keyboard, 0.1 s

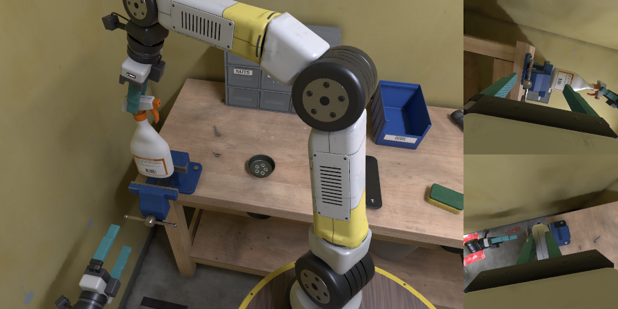R -232 487 600, -34 94 7, 21 0 98, 24. L -309 799 410, 20 0 98, 0 -100 0, 110. Camera 881, -1 74 67, 100 1 0

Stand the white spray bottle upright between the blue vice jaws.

R> x23
